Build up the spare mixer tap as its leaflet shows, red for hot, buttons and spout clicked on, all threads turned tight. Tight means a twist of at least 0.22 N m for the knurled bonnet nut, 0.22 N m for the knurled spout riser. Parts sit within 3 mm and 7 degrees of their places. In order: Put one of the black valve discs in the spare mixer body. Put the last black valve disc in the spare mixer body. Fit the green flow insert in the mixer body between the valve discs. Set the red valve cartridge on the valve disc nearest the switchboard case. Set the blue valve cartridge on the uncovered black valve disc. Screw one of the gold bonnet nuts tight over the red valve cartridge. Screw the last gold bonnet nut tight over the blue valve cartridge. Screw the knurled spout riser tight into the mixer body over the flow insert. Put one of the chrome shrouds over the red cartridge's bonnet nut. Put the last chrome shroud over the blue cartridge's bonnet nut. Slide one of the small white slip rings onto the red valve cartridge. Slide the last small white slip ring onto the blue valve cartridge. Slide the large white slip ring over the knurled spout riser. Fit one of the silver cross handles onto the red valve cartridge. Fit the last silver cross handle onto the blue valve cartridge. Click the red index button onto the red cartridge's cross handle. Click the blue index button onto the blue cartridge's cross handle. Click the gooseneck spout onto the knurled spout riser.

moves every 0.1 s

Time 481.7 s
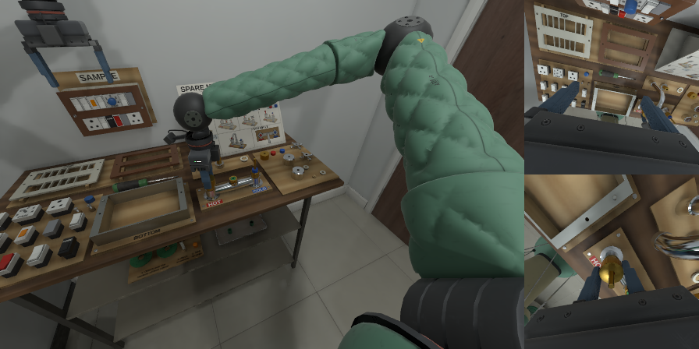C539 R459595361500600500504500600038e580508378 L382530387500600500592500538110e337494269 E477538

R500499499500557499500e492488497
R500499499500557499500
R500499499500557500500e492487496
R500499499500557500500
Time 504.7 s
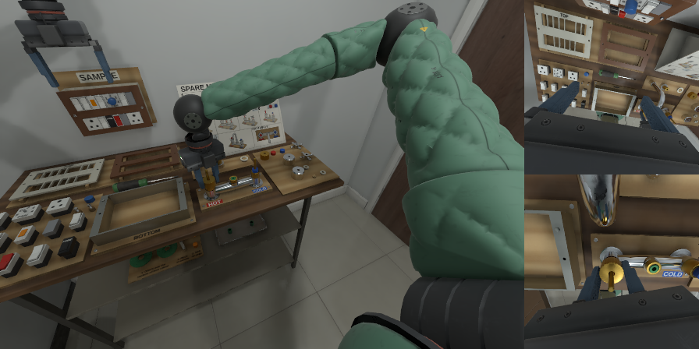C539 R459596361500600500584500554039e579502376 L382530387500600500592500538110e337494269 E477538

R500498499501556500500e491487496
R500498499501553500500
R500498499500534500500
R501498500500514500500
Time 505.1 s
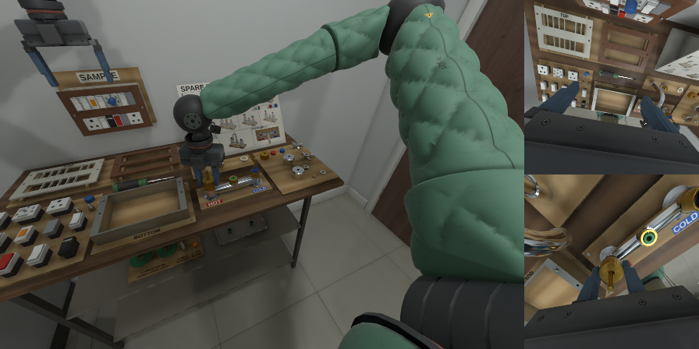C539 R459595361500600500599500490039e577497374 L382530387500600500592500538110e337494270 E477538

hold
hold
R501498499500501500510
R501498499500501500509
hold
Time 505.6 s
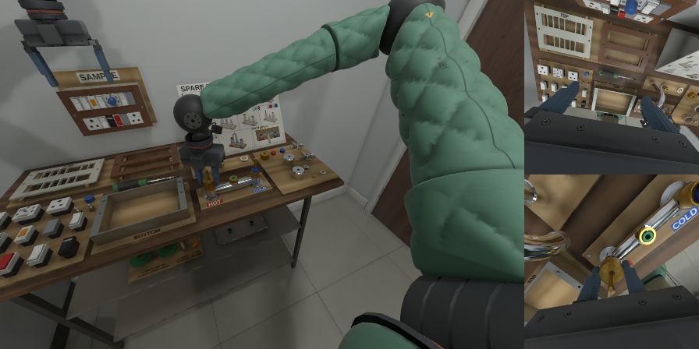C539 R459595361500600500599500487040e577497374 L382530387500600500592500538110e338494269 E477538

hold
R501498499500500500500
R500493500500493500500e496500501
R500485500500485500500
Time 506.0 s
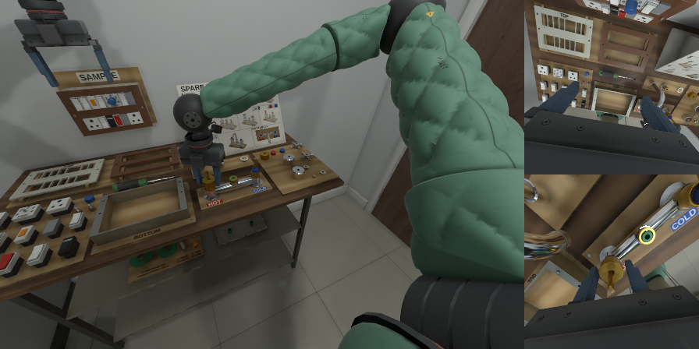C539 R459594361500600500600500490048e577496374 L382530387500600500592500538110e337494269 E477538

R502474500500472500500
R504467502500462500500
R507466507500456500500e513507501
R511472513500454500504e515510501
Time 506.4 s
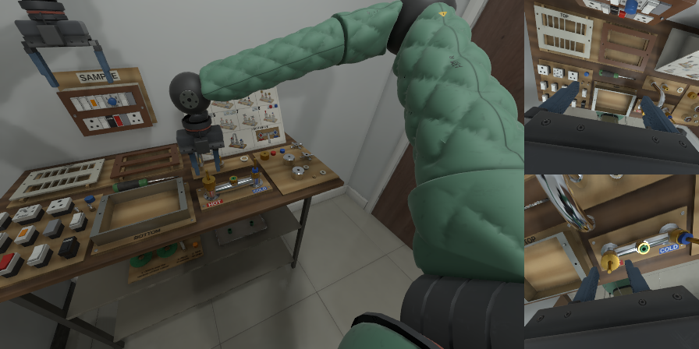C539 R460583362500600500592500540048e583497373 L382530387500600500592500538110e337494269 E477538

R515479519500453500500e518515502
R519486523500453500500e521521503
R521493526500453500500e521523504
R524499531500453500500e522527504
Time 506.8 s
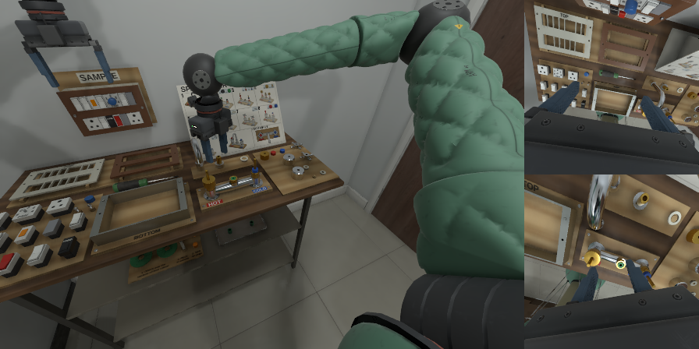C539 R467577371500600500547500588052e593503373 L382530387500600500592500538110e337494270 E477538

R527505535500453500500e524528503
R530510537500454500500e524528501
R532513540500455500500e523528500
R532516542501457500500e522528500
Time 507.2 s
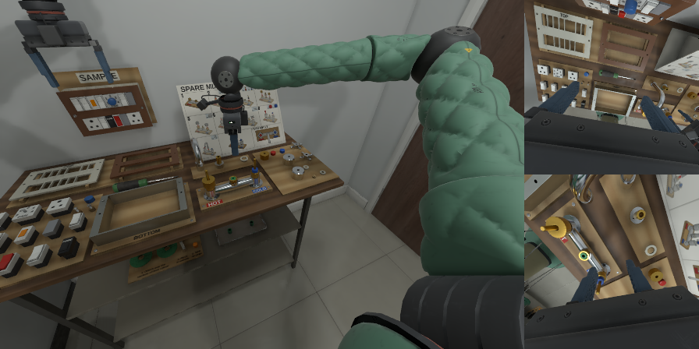C539 R480581388500600499481501598052e605514372 L382530387500600500592500538110e337494269 E477538

R532518542501459500500e518527500
R533519542501458500500e516524499
R531519540501460500500e513522499
R530517539501461500500e511520499
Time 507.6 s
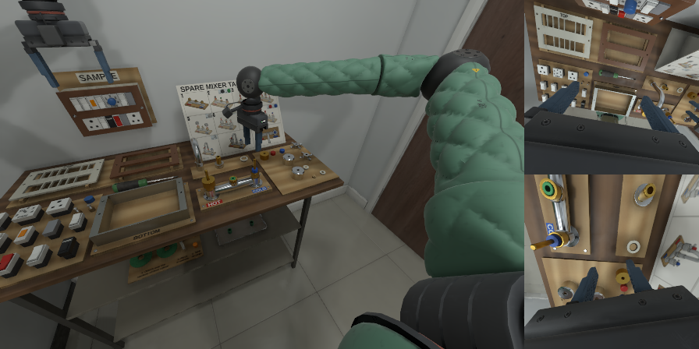C539 R493589405500600500429500571052e615523370 L382530387500600500592500538110e337494269 E477538

R526516533501465500500e508518500
R519513524500472500500
R511510515500483499500
R505506507
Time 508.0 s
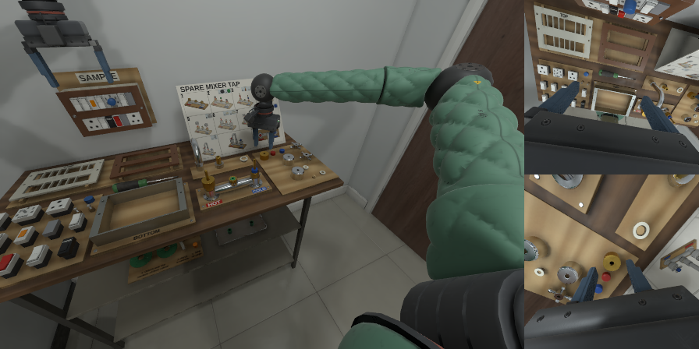C539 R502596417500600499407500537052e619529369 L382530387500600500592500538110e337494269 E477538

R501503502501499500500
R500502499
hold
R500499499
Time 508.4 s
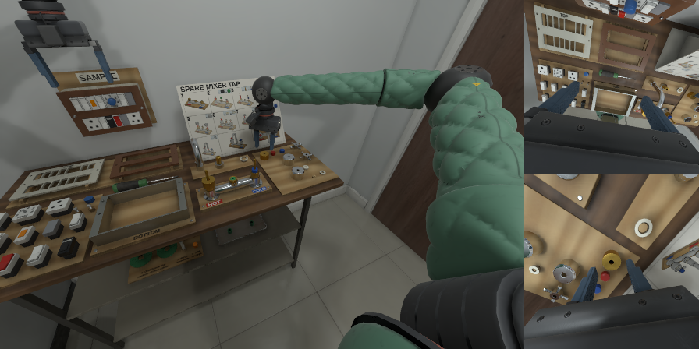C539 R502597418500600500407500536052e619530369 L382530387500600500592500538110e337494269 E477538

hold
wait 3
R499498498
R498497498
hold
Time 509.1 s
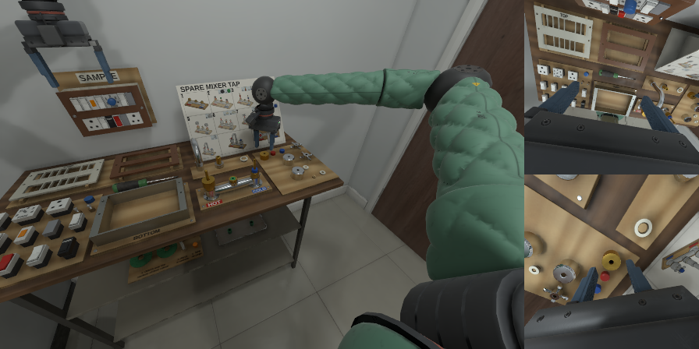C539 R502597418500600500407500536052e619530369 L382530387500600500592500538110e337494269 E477538

hold
hold
R501510498
R501521498
R501523499e494509505
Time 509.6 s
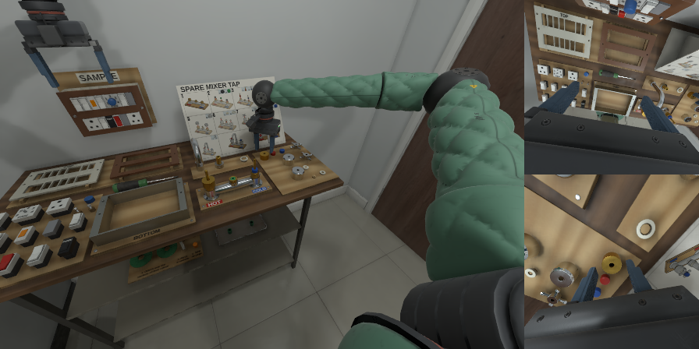C539 R502602417500600500407500536052e619532370 L382530387500600500592500538110e337494269 E477538

R500517499
R499510499
R499506498
R500502499
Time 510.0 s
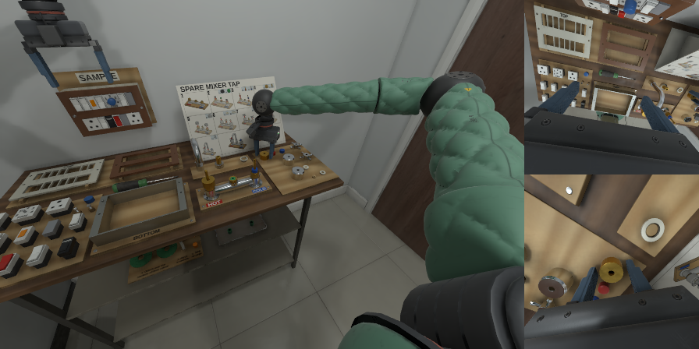C539 R502608417500600500407500536052e619533370 L382530387500600500592500538110e337494269 E477538

R500500499
hold
R499499499500500500475
hold
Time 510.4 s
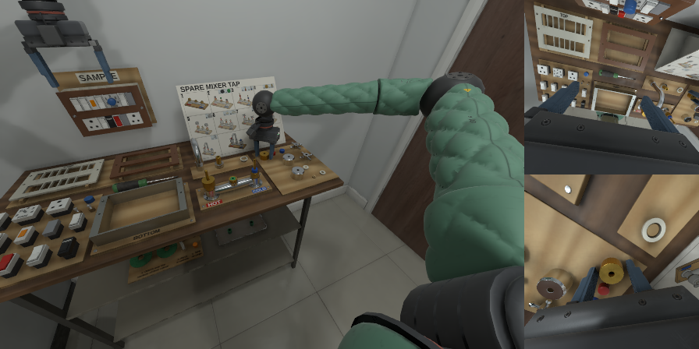C539 R502608417500600500407500536052e619534370 L382530387500600500592500538110e337494269 E477538

R500498499
hold
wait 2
R499497498
R499492498
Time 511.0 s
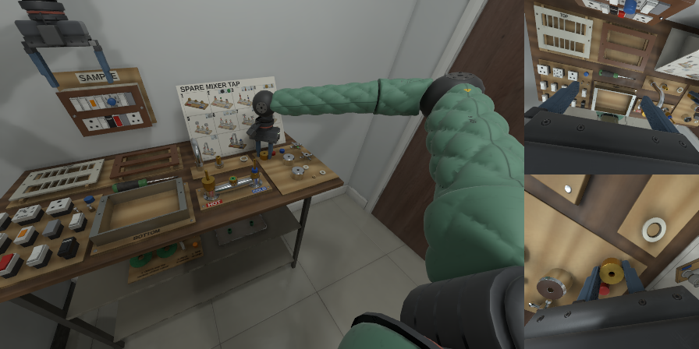C539 R502608417500600500407500536039e619534370 L382530387500600500592500538110e337494269 E477538

R499485498
R499474494
R498464487500499500500e497487499
R495459476500494500500e498484498
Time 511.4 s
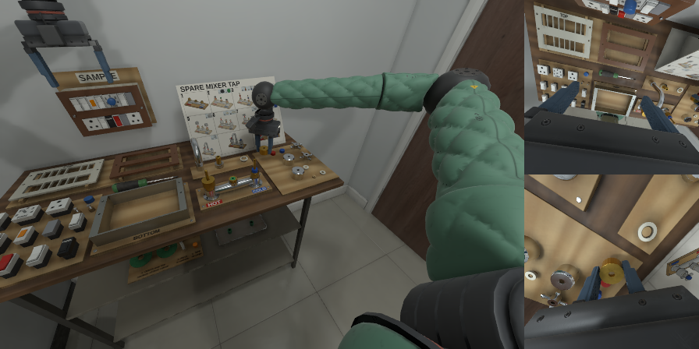C539 R502599415500600500407500536039e620530369 L382530387500600500592500538110e337494269 E477538

R493459466500489500500e496487499
R491464459500484499500e498488499
R491470457500482499500e496490500
R490473454500481500500e496490500
